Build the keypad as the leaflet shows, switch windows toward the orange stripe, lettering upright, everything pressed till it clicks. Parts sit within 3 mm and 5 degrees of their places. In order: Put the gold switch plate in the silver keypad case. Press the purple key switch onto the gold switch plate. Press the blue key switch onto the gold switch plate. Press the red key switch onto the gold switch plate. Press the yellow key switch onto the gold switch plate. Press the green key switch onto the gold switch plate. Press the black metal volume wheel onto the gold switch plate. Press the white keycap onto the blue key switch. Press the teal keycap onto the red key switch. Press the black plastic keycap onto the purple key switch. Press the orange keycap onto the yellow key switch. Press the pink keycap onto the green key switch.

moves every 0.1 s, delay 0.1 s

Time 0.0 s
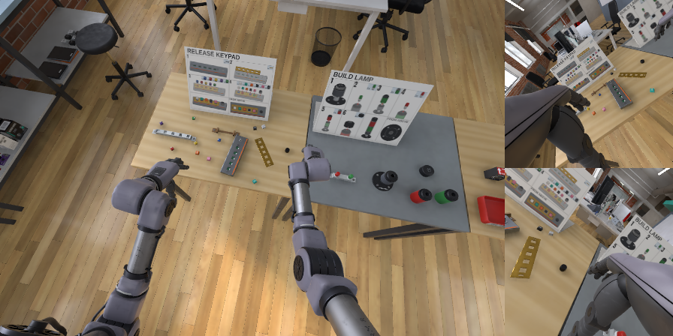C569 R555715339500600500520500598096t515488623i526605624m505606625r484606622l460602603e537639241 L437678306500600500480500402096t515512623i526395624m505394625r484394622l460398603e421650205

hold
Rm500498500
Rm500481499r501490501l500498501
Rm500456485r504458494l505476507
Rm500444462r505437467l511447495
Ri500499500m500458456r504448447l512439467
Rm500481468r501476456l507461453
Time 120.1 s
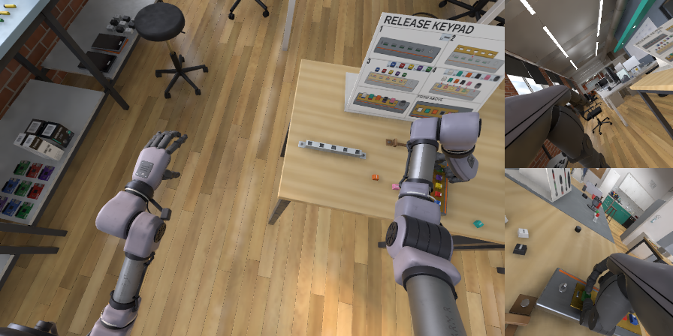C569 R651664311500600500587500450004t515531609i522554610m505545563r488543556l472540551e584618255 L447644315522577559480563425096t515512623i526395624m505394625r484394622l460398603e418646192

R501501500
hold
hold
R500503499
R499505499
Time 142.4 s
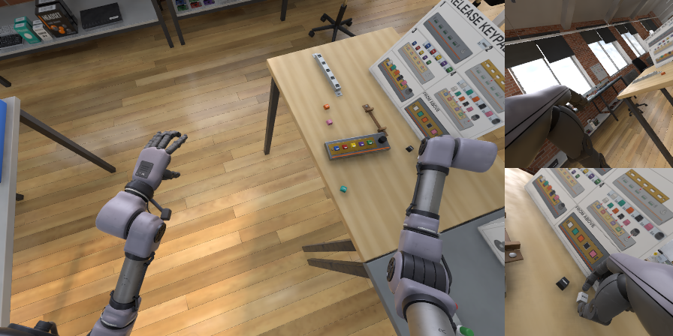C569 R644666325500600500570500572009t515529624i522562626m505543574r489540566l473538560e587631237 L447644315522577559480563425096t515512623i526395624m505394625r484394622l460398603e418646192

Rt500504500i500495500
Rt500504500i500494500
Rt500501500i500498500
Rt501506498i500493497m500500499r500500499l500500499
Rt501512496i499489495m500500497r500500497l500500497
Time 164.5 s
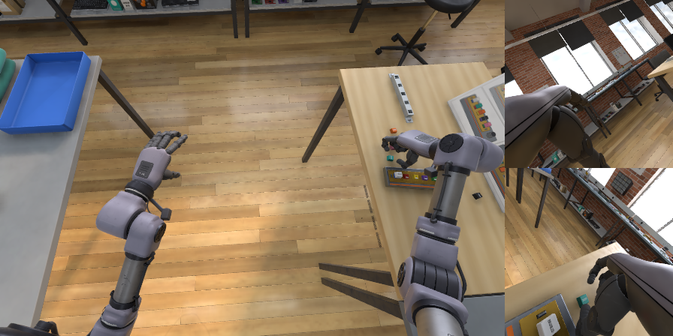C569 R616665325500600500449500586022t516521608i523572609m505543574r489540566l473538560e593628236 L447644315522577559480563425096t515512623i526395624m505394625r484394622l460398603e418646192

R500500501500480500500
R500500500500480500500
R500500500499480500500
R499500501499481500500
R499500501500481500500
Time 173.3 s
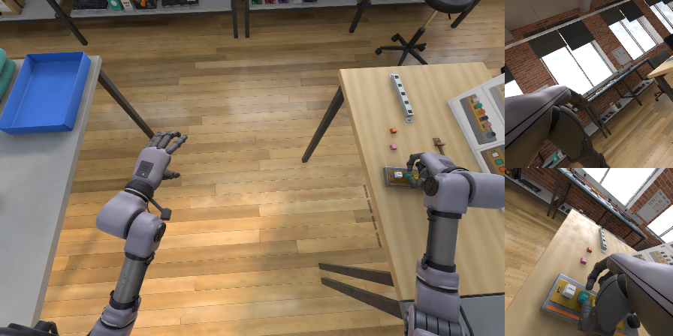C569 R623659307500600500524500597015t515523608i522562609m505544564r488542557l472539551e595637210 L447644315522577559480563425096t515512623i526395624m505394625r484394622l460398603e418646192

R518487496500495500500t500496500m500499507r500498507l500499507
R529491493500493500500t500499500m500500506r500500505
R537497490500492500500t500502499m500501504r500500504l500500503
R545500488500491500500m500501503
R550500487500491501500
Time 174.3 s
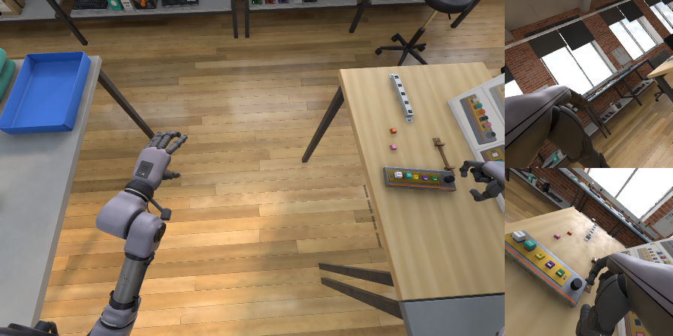C569 R665656296500600500497500600022t515521608i523571610m505544574r489540566l473538559e620613207 L447644315522577559480563425096t515512623i526395624m505394625r484394622l460398603e418646192

R540523490500491500500
R529524493500493499500
R520519495500494499500
R510511497
R503504499
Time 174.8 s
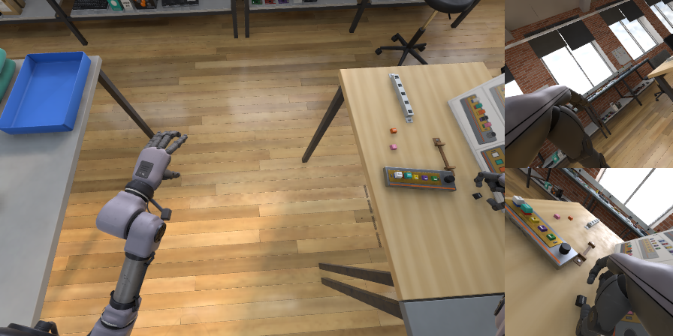C569 R678665293499600501485499599022t515521608i523571610m505544574r489540566l473538559e619606224 L447644315522577559480563425096t515512623i526395624m505394625r484394622l460398603e418646192

hold
hold
R500504501t500501500i500498499
R500507502499499500500t500505500i499495499
R500510502
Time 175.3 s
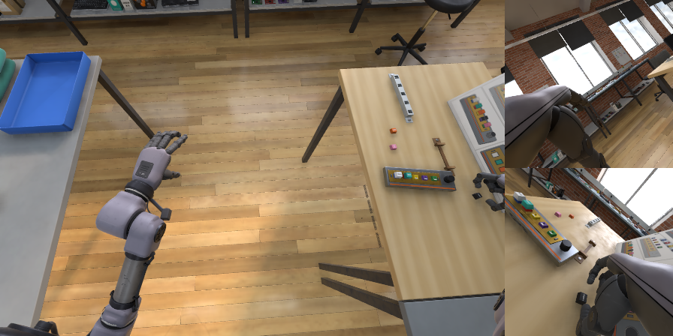C569 R679667293500600500485500599020t515522608i523570609m505544574r489540566l473538559e619606226 L447644315522577559480563425096t515512623i526395624m505394625r484394622l460398603e418646192

R500509502i499495500
R499508500i499496500
R500505499t500501500i500496500
R500503499t500502500i500496500
Rt500503500i500496500
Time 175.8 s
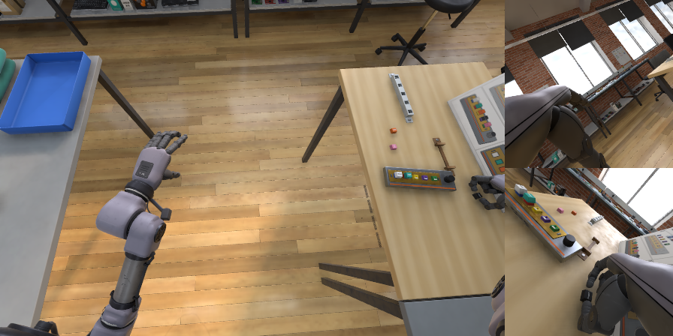C569 R679670293500600500484500599012t515527608i522563609m505544574r489540566l473538559e618604229 L447644315522577559480563425096t515512623i526395624m505394625r484394622l460398603e418646192

Rt500504500i500496500
Rt500504500i500496500
Rt500504500i500496500
Rt500504500i500496500
Rt500500499i500499499
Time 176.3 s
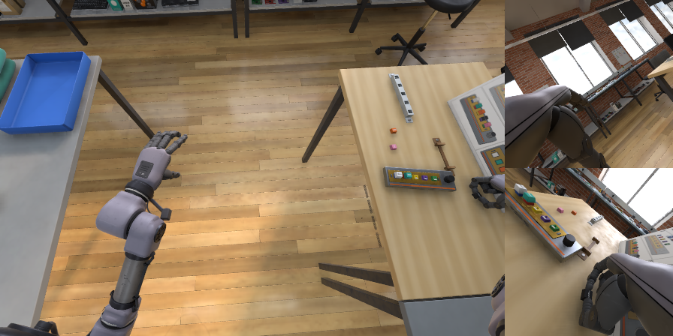C569 R678670293500600500484500599005t515531609i522558610m505544574r489540566l473538559e618604229 L447644315522577559480563425096t515512623i526395624m505394625r484394622l460398603e418646192

Rt501503498i500496498m500500498r500501499l500500499
Rt501507497i499494496m500500497r500500497l500500497
Rt501508497i499493496m500500497
Rt501509497i499492496m500500497r500500497
R500499500m500500497r500500497l500500498
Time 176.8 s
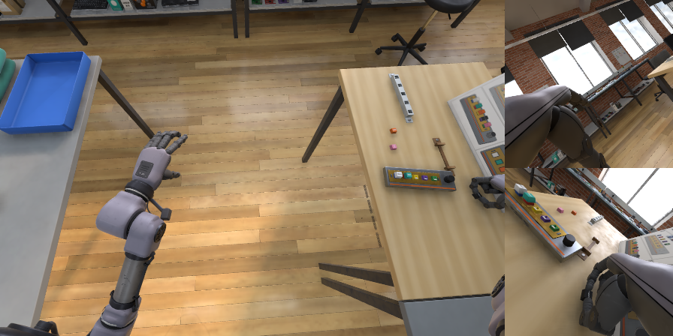C569 R678670293500600500484500599005t515531608i522557609m505544571r489540563l473538556e618604229 L447644315522577559480563425096t515512623i526395624m505394625r484394622l460398603e418646192

R500497500m500500497l500500498
R500493500m500500497r500500497l500500498
R501488500500501500500i499491495m500500497r500501497l500501498
R500481500500505500500
R498477500500510500500m500500497r500501498l500501498
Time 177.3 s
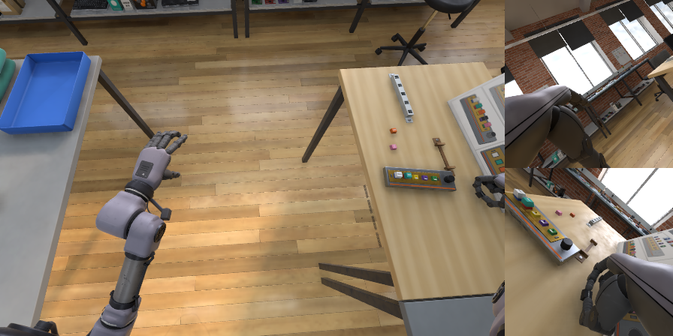C569 R679665293500600500487500599005t515531608i522557610m505544566r488541558l473538554e619607224 L447644315522577559480563425096t515512623i526395624m505394625r484394622l460398603e418646192

R494475501500515500500
R492476502501518500500
R490483503501519500500m500501498r500501499l500501499
R489492503501519501500
R487498504500519501500
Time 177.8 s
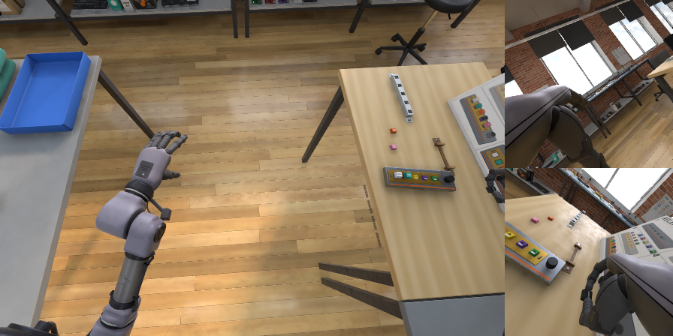C569 R675656294500600500517500599005t515531608i522557610m505545563r488542556l472540552e620612208 L447644315522577559480563425096t515512623i526395624m505394625r484394622l460398603e418646192

R486500504500520500500
R484500505500520500500
R483500504501519500500
R483500505500519500500
R482501505500519500500
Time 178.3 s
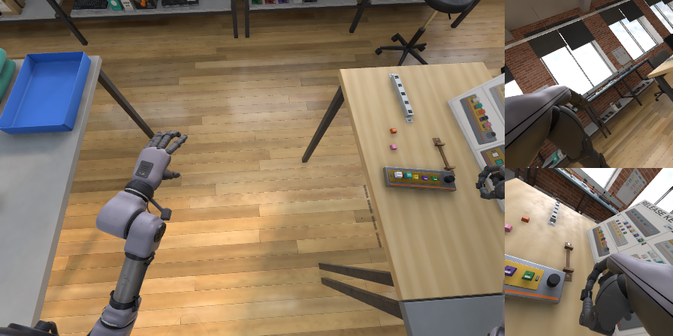C569 R667655296500600500550500587005t515531608i522557610m505545562r488542556l472540552e616619204 L447644315522577559480563425096t515512623i526395624m505394625r484394622l460398603e418646192

R481500506500520500500
R480500506500520500500
R480501506500519500500
R480501506500519500500
R480500505500520500500
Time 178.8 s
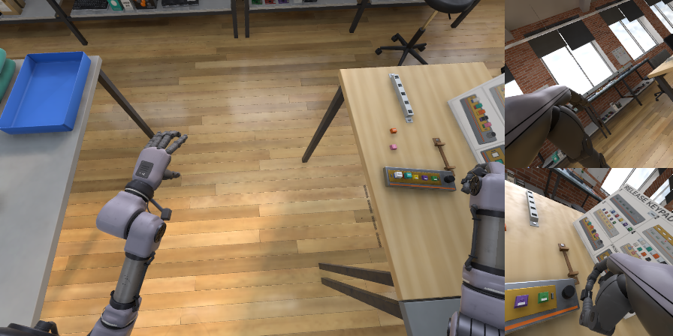C569 R657656299500600500576500565005t515531608i522557610m505545562r488542556l472540552e606629210 L447644315522577559480563425096t515512623i526395624m505394625r484394622l460398603e418646192

R481500505499519500500
R481500505499519500500
R481500506499519500500
R482500505500520500500
R483501505500520500500
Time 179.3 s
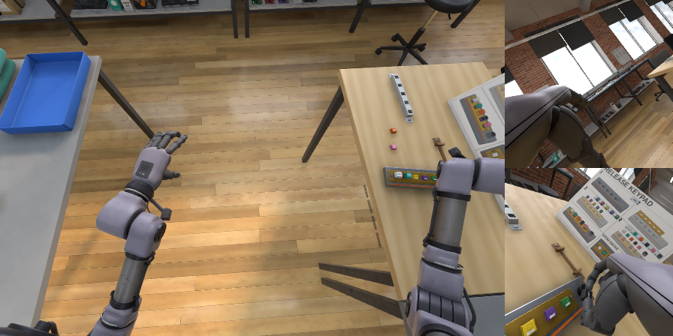C569 R647655302500600501594500535005t515531608i522557610m505545562r488542556l472540552e593635222 L447644315522577559480563425096t515512623i526395624m505394625r484394622l460398603e418646192

R484501505499519500500
R484501505499519500500
R486503504499519500500
R488506503500519500500
R490508502500519500500
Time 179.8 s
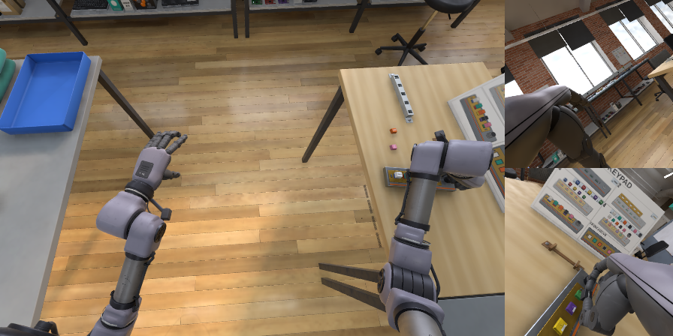C569 R640657303500600500600500501005t515531608i522557610m505545562r488542556l472540552e582636233 L447644315522577559480563425096t515512623i526395624m505394625r484394622l460398603e418646192

R492507503500519500500
R494505502499517500500
R496503502499514500500
hold
R500501500500502500500
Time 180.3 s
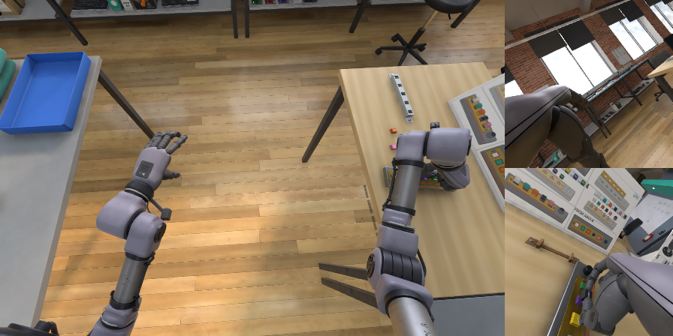C569 R637659305500600500597500475005t515531608i522557610m505545562r488542556l472540552e578634240 L447644315522577559480563425096t515512623i526395624m505394625r484394622l460398603e418646192

hold
hold
R500503499
R499506498
R499507498
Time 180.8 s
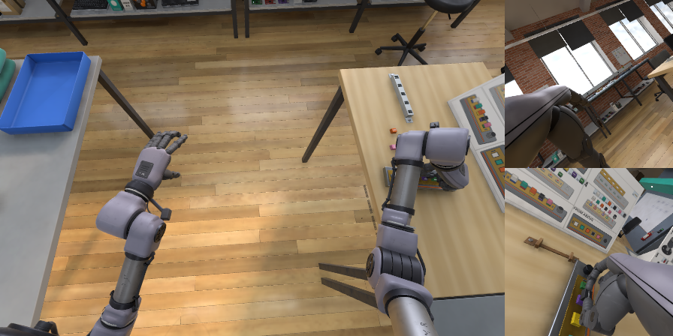C569 R637660304500600500597500475005t515531608i522557610m505545562r488542556l472540552e578634239 L447644315522577559480563425096t515512623i526395624m505394625r484394622l460398603e418646192

R499506500
R500506501
R500506500
R500507499
R499508498
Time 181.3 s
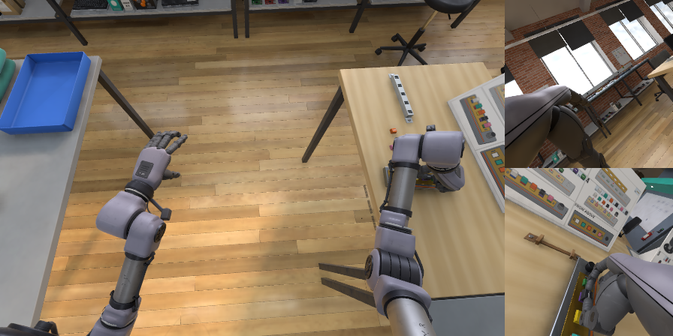C569 R637663304500600500597500475005t515530608i522557609m505545562r488542556l472540552e577635239 L447644315522577559480563425096t515512623i526395624m505394625r484394622l460398603e418646192

R498510498
R497511497
R497511497
hold
R498507498
